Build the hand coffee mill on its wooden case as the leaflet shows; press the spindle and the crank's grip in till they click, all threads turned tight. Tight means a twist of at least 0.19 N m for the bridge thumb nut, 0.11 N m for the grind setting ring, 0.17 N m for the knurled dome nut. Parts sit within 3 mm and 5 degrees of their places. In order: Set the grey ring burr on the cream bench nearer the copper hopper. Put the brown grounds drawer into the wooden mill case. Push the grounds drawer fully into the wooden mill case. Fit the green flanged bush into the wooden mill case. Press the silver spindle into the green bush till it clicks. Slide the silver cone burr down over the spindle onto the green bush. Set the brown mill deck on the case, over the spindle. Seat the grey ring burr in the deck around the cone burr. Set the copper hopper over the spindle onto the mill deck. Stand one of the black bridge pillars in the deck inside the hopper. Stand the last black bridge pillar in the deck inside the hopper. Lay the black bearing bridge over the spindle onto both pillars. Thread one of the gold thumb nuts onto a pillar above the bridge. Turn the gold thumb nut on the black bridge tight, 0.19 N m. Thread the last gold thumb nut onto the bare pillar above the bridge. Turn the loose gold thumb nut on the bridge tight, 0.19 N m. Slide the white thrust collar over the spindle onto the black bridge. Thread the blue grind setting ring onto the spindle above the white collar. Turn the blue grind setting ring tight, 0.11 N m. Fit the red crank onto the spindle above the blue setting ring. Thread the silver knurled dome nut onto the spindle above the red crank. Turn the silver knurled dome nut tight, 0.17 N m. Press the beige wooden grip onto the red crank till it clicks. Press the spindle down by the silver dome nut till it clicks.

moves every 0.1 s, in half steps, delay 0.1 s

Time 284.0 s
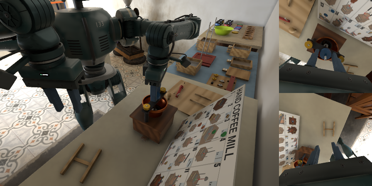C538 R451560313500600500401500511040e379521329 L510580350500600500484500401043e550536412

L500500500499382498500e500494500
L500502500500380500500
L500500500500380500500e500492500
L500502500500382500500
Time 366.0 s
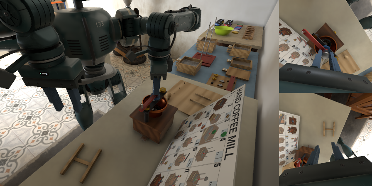C538 R451560313500600500401500510040e379522329 L509574350500600500525500597024e550530413

L500508500501618502500e502510499
L500508500501618502500e502512499
L500508500501618502500e502512499
L500508500501618502500e502512499
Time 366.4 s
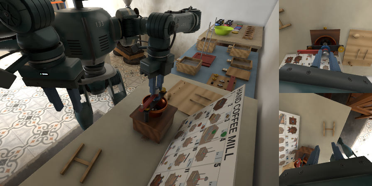C538 R451560313500600500401500511040e379522329 L510574350501600500589500546024e550531413

L500508500501616502500e502512499
L500508500501618502500e502512499
L500508500501618502500e502512499
L500508500501618502500e502514499
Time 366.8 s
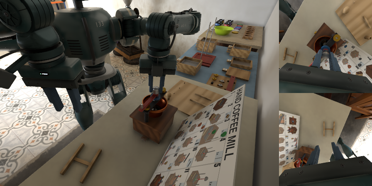C538 R451559313500600500401500510040e379522329 L510574350501600499594499466024e550533412

L500508500501618502500e500514497
L500508500501618502500e499512496
L500508500501618502500e499510496
L500508500501618502500e500506500
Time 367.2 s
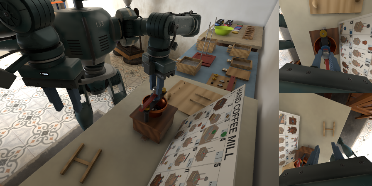C538 R451559313500600500401500510040e379521329 L510574350501600499538499407024e550535412

L500508500501618502500
L500508500501616502500
L498508501501616502500
L498508501501618502500e499508496
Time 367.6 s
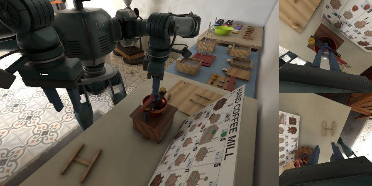C538 R451560313500600500401500511040e379522329 L510574350500600499458499409024e550536412

L500508500503618500500e499506496
L500508500501618502500e500504500
L500508500501618502500
L500508500501618502500
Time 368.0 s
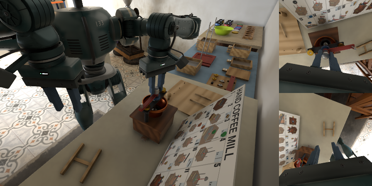C538 R451560313500600500401500511040e379522329 L510574350500600499404500471024e550537412

L500508500501604502500
L498508501500562500500
L500508500500524500500
hold
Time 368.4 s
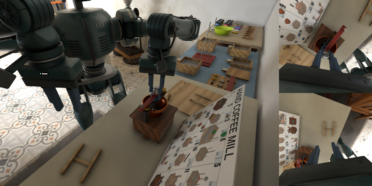C538 R451559313500600500401500511040e380522329 L510575350500600499404501528024e550538411

hold
L500500500
hold
hold
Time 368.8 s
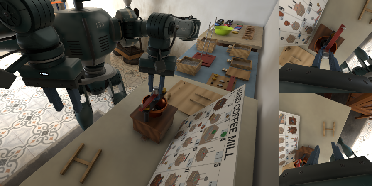C538 R451560313500600500401500510040e380522329 L510575350500600499404501529024e550538411

hold
L500500500500500500510
L500500500500500500508
hold
hold
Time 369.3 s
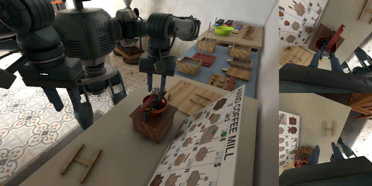C538 R451560313500600500401500511040e380522329 L510575350500600499404501529032e550538411

L500500500500492500500
L500500500500454500500
L500500500500410500500
L500500500500388500500
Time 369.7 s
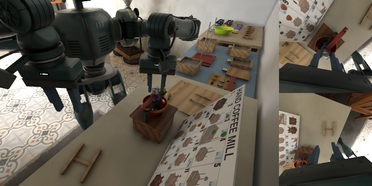C538 R451560313500600500401500510040e380522329 L510574350500600499400500498032e550538411

L500500500500382500500e500488503
L500500500502382499500
L500500500502384499500
L500500500500384500500
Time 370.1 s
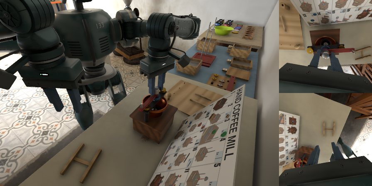C538 R451560313500600500401500511040e380522329 L510574350500600500434500425032e550537411

L500502500500384500500
L500500500500382500500e500492500
L500500500502382499500
L500500500500382497500
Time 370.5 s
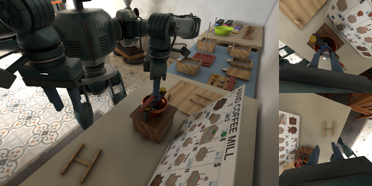C538 R451559313500600500401500510040e379522329 L510574350500600500512500401032e550536412

L500502500499382498500e500490503
L500500500500384500500
L500500500500384500500
L500500500500382500500
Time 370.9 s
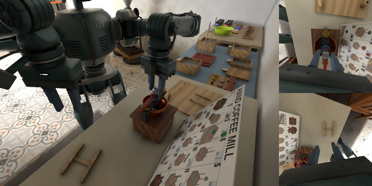C538 R451560313500600500401500511040e380522329 L510575350500600500587500451032e550534412

L500500500500382500500e500488503
L501500502502382499500
L500500500502384499500
L500500500500384500500
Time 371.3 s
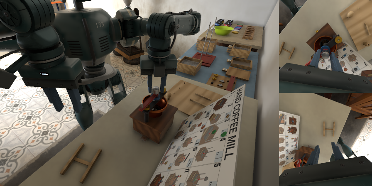C538 R451560313500600500401500511040e380522329 L510575350500600500598500522032e550532412

L500500500500382500500e501488504
L500500500500382500500
L500500500499382498500
L500500500500382497500
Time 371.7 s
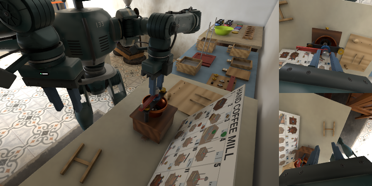C538 R451560313500600500401500510040e379522329 L510575350500600500549500587032e550531413

L500498500500384500500e498484504
L500500500500384500500
L500500500500390500500
L500500500500428500500
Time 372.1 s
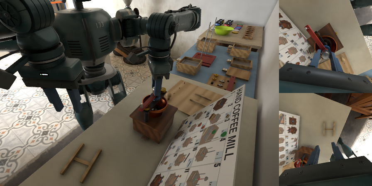C538 R451560313500600500401500511040e380522329 L510575350500600500463500593032e549528414

hold
L500500500
hold
L500500500500500500494
hold
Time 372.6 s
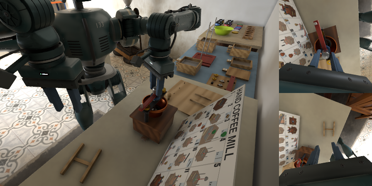C538 R451560313500600500401500511040e380522329 L510575350500600500458500591031e549528414

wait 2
L500500500500500500496
hold
L500500500500500500490
L500500500500500500490
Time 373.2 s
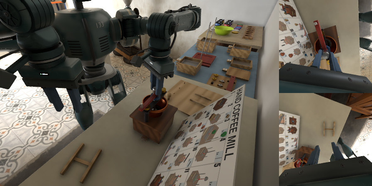C538 R451560313500600500401500510040e380522329 L510575350500600500458500591024e549528414

L500500500500508500490
L500504500500544500500
L500508500500584500500
L500508500500606500500e500508497
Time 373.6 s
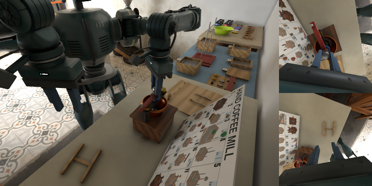C538 R451560313500600500401500510040e380522329 L510575350500600499486501599024e550529413

L500508500501610502500e502508499
L500508500501612502500e502510499
L500508500501612502500e502512499
L500508500500612500500e502512499
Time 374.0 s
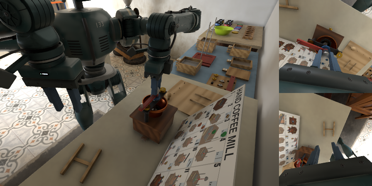C538 R451560313500600500401500511040e379522329 L510575350500600500561500580024e550530413

L500508500501610502500e502512499
L500508500501610502500e502512499
L500508500501612502500e502512499
L500508500501612502500e502512499
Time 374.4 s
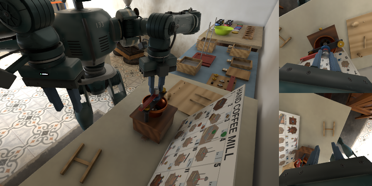C538 R451560313500600500401500511040e380522329 L510575350500600499599500514024e550532413

L500508500501612502500e502512499
L500508500501612502500e502512499
L500508500501604502500e500512497
L500508500501568502500e500510497
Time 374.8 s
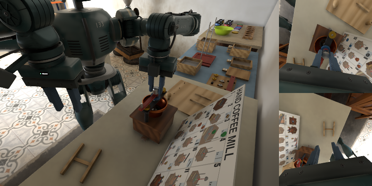C538 R451560313500600500401500510040e380522329 L510575350500600499581499441024e550534412

Le501502502
hold
hold
hold
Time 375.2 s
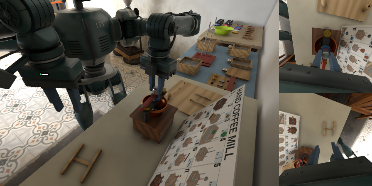C538 R451560313500600500401500511040e379522329 L510575350500600499573499432024e550534412

hold
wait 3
L500508500501550502500
L500508500501594502500
L500508500501596502500
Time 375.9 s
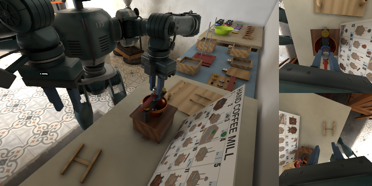C538 R451560313500600500401500510040e380522329 L510575350500600499548499412024e550535412

L500508500501574502500
L500508500500562500500
L500508500500556500500e500502500
L500508500501544502500
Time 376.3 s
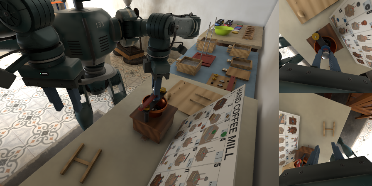C538 R451560313500600500401500511040e380522329 L510575350500600499499499400024e550536412

L500508500501530502500
L500508500500522500500
L500508500502522499500
L500500500500498500500
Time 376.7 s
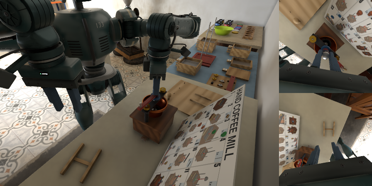C538 R451560313500600500401500511040e380522329 L510575350500600499486499401024e550536412

hold
hold
hold
hold
L500500500500510500500
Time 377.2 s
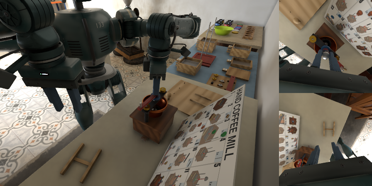C538 R451560313500600500401500511040e380522329 L510575350500600499489499401024e550536412

L500500500500524500500
L500500500500532500500
L500500500500534500500
L500500500500522500500
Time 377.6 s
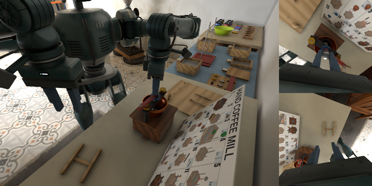C538 R451560313500600500401500510040e380522329 L510575350500600499470499405024e550537412

L500500500500510500500
hold
hold
hold
L500500500500502500510
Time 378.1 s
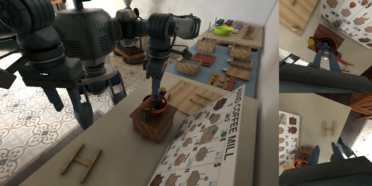C538 R451560313500600500401500510040e380522329 L510575350500600499469499405024e550537412

hold
hold
hold
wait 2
L500480500
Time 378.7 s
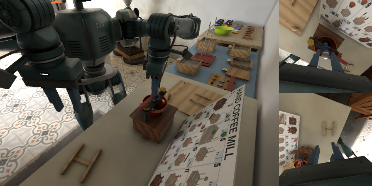C538 R451560313500600500401500511040e380522329 L510575350500600499468499405034e550537412

L500458500500500500514
L502446503e495460504
L507452512500498500500e499456513
L520466535500486500500e514472537
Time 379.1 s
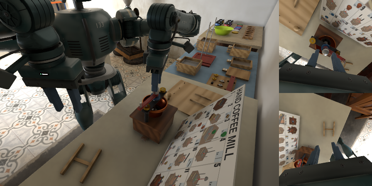C538 R451560313500600500401500511040e380522329 L510567351500600499468499405048e549530413

L534484560500474500500e527492557
L544508580500460500500e537508582
L547528587501448502500e537520592
L546546590503440500500e533524600
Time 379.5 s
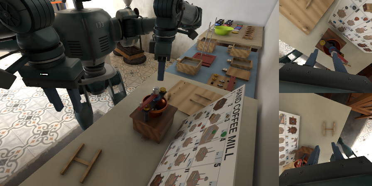C538 R451560313500600500401500510040e380522329 L517565364500600499489499401048e556531428

L545558586503438500500
L541566579502436499500
L538576572502436499500
L533584562502436499500
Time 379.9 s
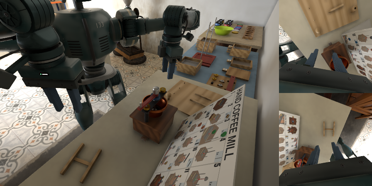C538 R451560313500600500401500510040e380522329 L527580382500600499539499408048e561538449

L529590556503440500500
L523592545501448502500
L518590534500456500500
L512572523502472499500
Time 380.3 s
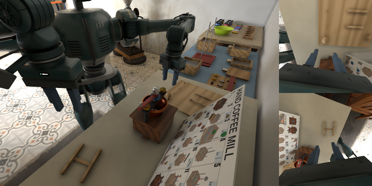C538 R451560313500600500401500511040e380522329 L532596391499600500568500427048e560544462

L507550512502486499500
L504528505
L501512502
hold
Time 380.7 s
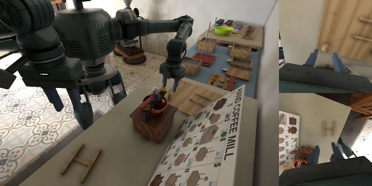C538 R451560313500600500401500511040e380522329 L533606394500600501575501434048e560546464

L500500500
hold
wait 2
L500516500e501492502
L501530502497500500500
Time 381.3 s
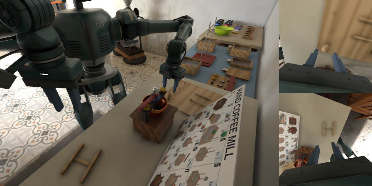C538 R451559313500600500401500510040e379522329 L533608394500600500575500434048e560545464

L500538503
L500538503500500500500
L500536500
L500532500
